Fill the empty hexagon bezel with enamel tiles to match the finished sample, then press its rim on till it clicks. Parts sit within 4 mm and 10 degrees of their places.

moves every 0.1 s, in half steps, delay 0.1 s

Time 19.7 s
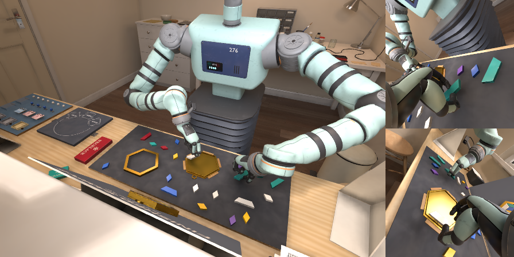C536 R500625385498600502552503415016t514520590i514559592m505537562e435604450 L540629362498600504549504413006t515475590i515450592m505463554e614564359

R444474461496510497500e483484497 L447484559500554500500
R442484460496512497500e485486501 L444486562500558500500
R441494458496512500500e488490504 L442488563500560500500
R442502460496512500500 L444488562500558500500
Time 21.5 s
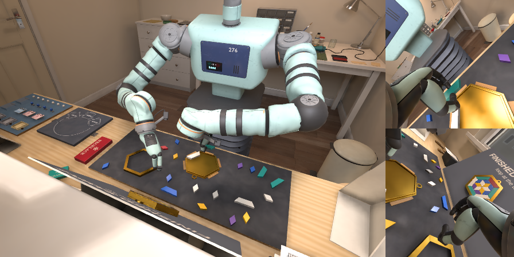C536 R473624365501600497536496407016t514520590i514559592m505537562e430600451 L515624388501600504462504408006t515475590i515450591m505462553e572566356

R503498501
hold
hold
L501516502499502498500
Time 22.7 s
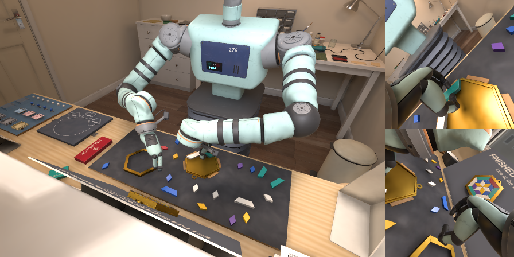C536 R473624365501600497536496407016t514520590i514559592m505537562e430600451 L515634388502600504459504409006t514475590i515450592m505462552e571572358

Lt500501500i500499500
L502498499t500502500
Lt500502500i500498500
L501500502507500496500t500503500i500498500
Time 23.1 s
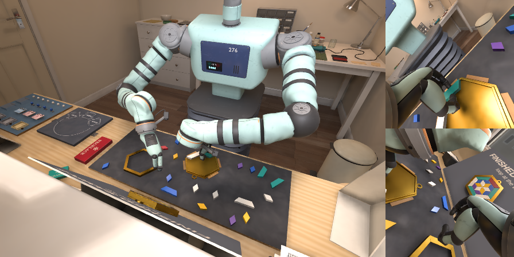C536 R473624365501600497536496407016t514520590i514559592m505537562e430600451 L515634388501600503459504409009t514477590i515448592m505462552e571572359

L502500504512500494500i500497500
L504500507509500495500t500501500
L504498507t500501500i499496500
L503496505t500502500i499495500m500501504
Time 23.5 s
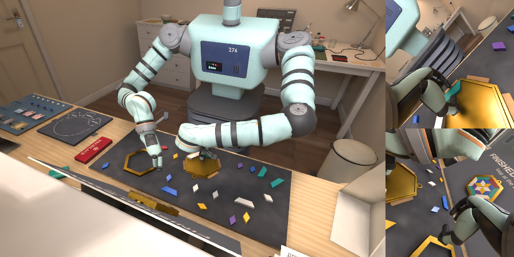C536 R473624365501600497536496407016t514520590i514559592m505537562e430600451 L515634389505599510460511409012t514479590i515445592m505462552e570573359

L504494503m500502506
Lt500501500m500501506
Lm500500505
Lm500499504
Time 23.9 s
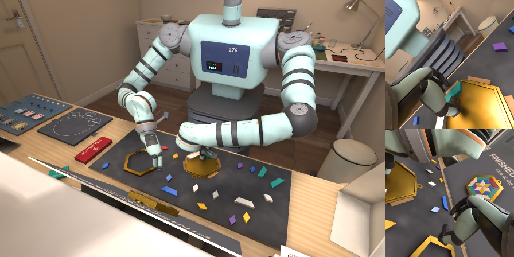C536 R473624365501600497536496407016t514520590i514559592m505537562e430600451 L515634389505599510460511409015t514480590i514441591m505464559e570573359

hold
L501496502m500500502
L501486502
R504496500 L504472500
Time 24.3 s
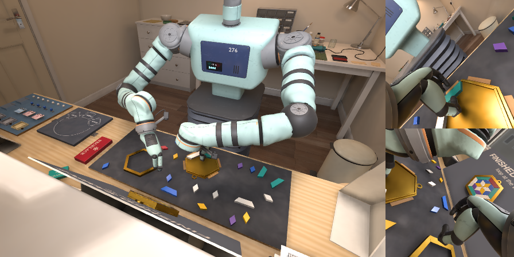C536 R473624365501600497536496407016t514520590i514559592m505537562e430600451 L515633389505599510460511409015t514480590i514441591m505464562e570572359

R518494495500506500500 L521458498500494500500
R537492488500512500500 L545450495500486500500
R559488479500518500500 L571450490498476501500e589462477
R575486471500522500500 L594452486498470501500
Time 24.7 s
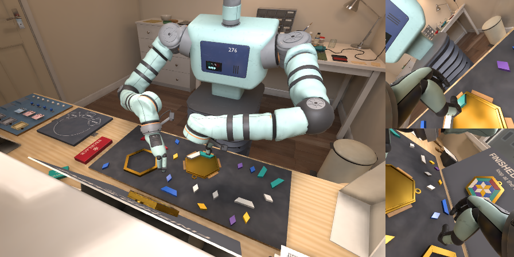C536 R481623362501600497528497404016t514520590i514559592m505537562e435601445 L524623388503600509470509405015t514480590i514441591m505464562e583565355

R588488466500526500500 L608456483500466500500
R595488465498530501500 L614462482500462500500
R595490465498530501500 L617470483499460498500
R595492465498530501500e588494439 L617474483499460498500
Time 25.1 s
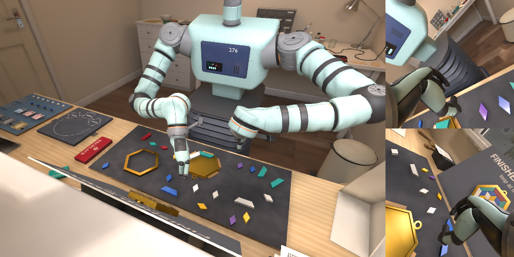C536 R501621354500600497506497400016t514520590i514559592m505537562e453603432 L549615384499600507497507400015t514480590i514441591m505464562e615556358

R595496465498530501500e572470434 L617476483499462498500
R593498466500530500500e572460434 L617480483499462498500
R590502465499530498500e590466447 L614484482498462496500
R590504465497530499500e596462455 L613486483498462496500
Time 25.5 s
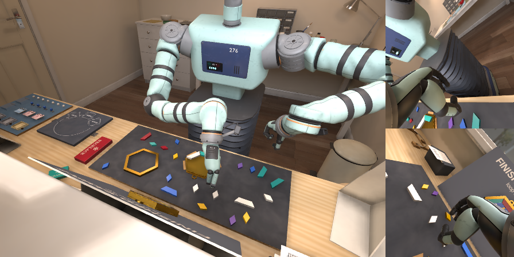C536 R522622346499600497483497402016t514520590i514559592m505537562e472597418 L574611380498600505527506404015t514480590i514441591m505464562e642542376

R584504471498526501500e584448457 L603486486496466497500
R570506475500522500500e571440459 L588488489496472497500
R551504481499518498500e553446471 L565492491499478498500
R532502488497512499500e537458481 L544494493501484497500
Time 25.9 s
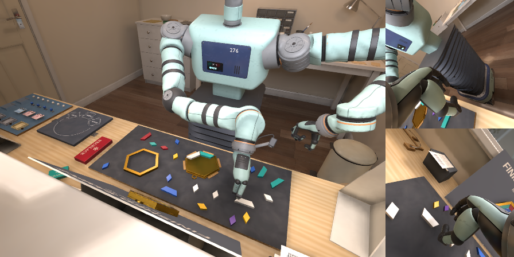C536 R538623340498600497466497406016t514520590i514559592m505537562e488585410 L594609376497600503548504412015t514480590i514441591m505464562e651528392

R517500494497506499500e523472488 L525496496499492498500
R508498498499504498500e512482492 L512496501499496498500
R504496500e505486493 L504496503
R501496502e502488495 L501496502
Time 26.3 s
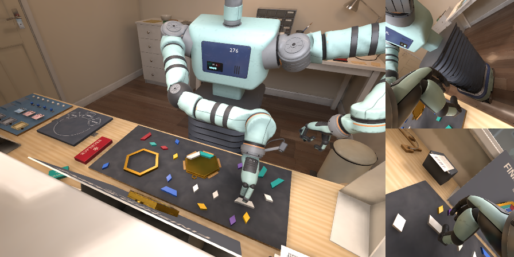C536 R541624338498600497462496408016t514520590i514559592m505537562e491581408 L598609376498600503552504415015t514480590i514441591m505464562e652526395

hold
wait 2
L499498503
hold
R496496505 L497498504
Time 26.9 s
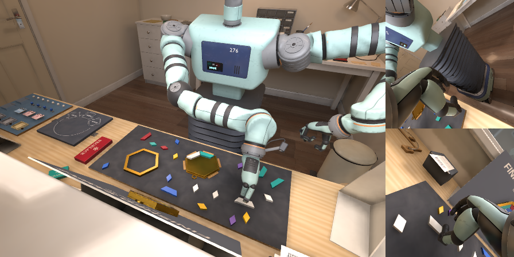C536 R541624338499600497462496407016t514520590i514559592m505537562e491580408 L598609376498600503552504415015t514480590i514441591m505464562e652526394

hold
L497496504
hold
hold
R499514503e503492496
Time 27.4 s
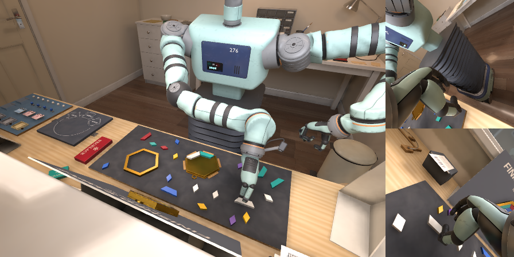C536 R541624338499600497462496407016t514520590i514559592m505537562e490580408 L598609376498600503552503415015t514480590i514441591m505464562e652526394

R499532503e504490495
R498536501e505490497
R499534503e507492496
R500526504e508494498
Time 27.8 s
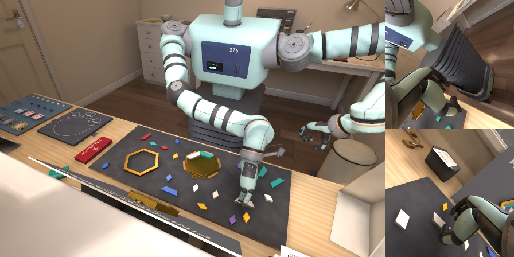C536 R541631338498600497462496407016t514520590i514559592m505537562e491578407 L598609376498600503552503415015t514480590i514441591m505464562e652526394

R499518503t500502501i500497500e508494498
R499510503t501505501i501495500e506492499
R497504504i501495500e505494497
Rt500503500i500495500
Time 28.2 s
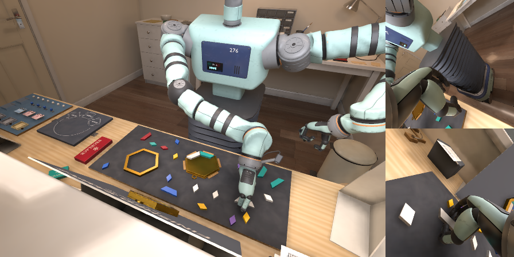C536 R541636338498600497462496407011t514523591i515555592m505537562e491577407 L598609376498600503552503415015t514480590i514441591m505464562e652526394

Rt500502500i500495500
R498498501t500502500
Rt500503500i500499500
R499498503t500500499i501498499
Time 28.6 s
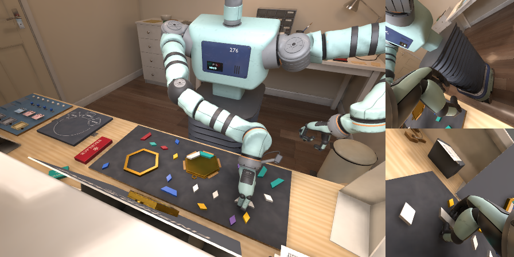C536 R541636338499600497462496407008t515524591i515551592m505537562e492577407 L598609376498600503552503415015t514480590i514441591m505464562e652526394

Rt500503498i501496498m500500498
Rt500505497i501493496m500500497
Ri501494497
R499494503t501506498i501494497m500500497
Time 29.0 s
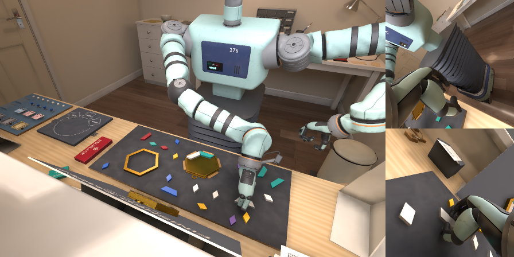C536 R541636338499600497462496407006t515525590i515550591m505537560e492577407 L598609376498600503552504415015t514480590i514441591m505464562e652526394

R499482503e499484494 L495498498
R498470505500498500500m500500497e491470487 L488500495
R494464510500488500500e469466484 L482502491
R491464518500474500500e449464483 L476502488
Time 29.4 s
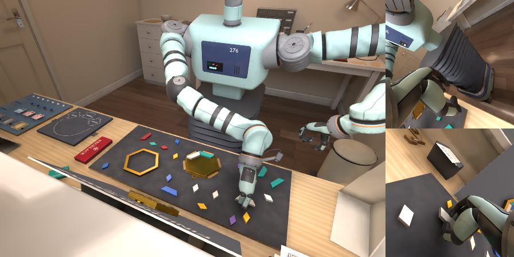C536 R541632339499600497464496407006t515525590i515550591m505537557e488572404 L596610375498600503552504415015t514480590i514441591m505464562e652528392

R484472531502458499500m500500498e427472490 L472504485
R478480540502446499500e411482498 L469506484
R477486548500436500500e406486505 L469506484
R476490550502430499500m500500498e409498515 L471506483
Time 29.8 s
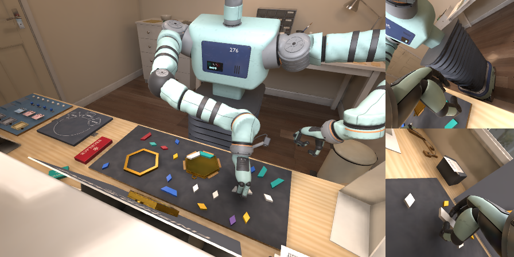C536 R537627346500600496498496400006t515525590i515550591m505537555e469567403 L590611371498600503552504415015t514480590i514441591m505464562e649533386

R476490550502428499500e414498521 L471508483
R476492550502428499500 L471510483
R476492550502428499500 L471512483
R476492550502426499500 L471514483
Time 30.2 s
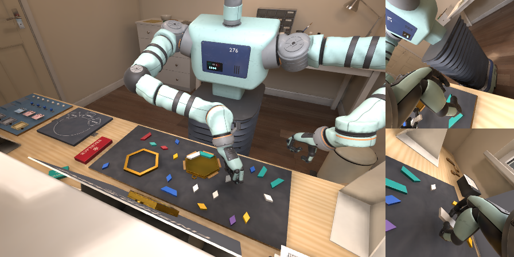C536 R532626356501600497550497414006t515525590i515550591m505537553e451564408 L584614366498600503552504415015t514480590i514441591m505464562e646539380

R476494550502426499500 L471516483
R476492550502428499500 L471518483
R476490550502428499500 L471518483
R478492549502430499500 L471518483
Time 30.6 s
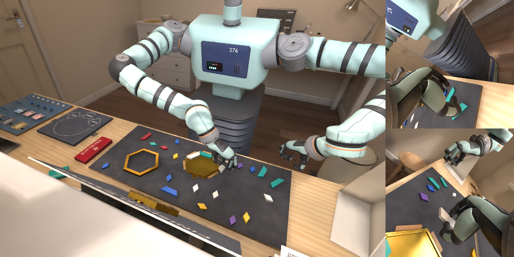C536 R527625367502600498588497453006t515525590i515550591m505537553e443556410 L577619362498600503552504415015t514480590i514441591m505464562e642545374

R481492546502436499500 L472516485
R482492540501444497500 L476514488498500501500
R487494531501458497500 L482510491
R493496522502470499500 L489506497
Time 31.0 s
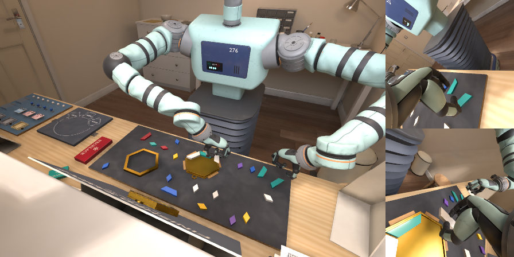C536 R523624376504600500600496497006t515525590i515550591m505537553e439560413 L572623358498600503552504415015t514480590i514441591m505464562e637550371

R496498513500482500500 L495502498
R497498508500490500500
L498498501
hold
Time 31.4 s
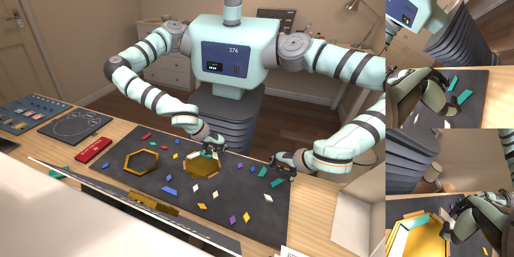C536 R522624378504600500600496509006t515525590i515550591m505537553e440562414 L571624357498600503552504415015t514480590i514441591m505464562e637551370

hold
R499496503 L499496503
hold
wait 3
R499516503500498500500 L499514503e493508495
